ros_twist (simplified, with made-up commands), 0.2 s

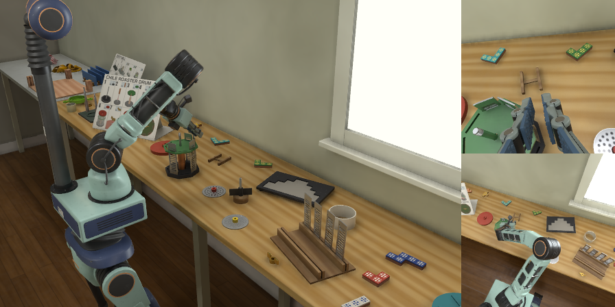R 526 245 1063, 68 20 -70, 28 -96 0, 15. Base. Camera -462 -1333 1809, 54 73 -42, 80 -60 -2

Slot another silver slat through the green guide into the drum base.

twist: {linear: {x: 0.018, y: -0.211, z: 0.021}, angular: {x: 0.00, y: 0.00, z: -0.70}}
gripper: {position: 0.028}
cmd_vel: {linear: {x: 0.000, y: 0.000}, angular: {z: 0.00}}
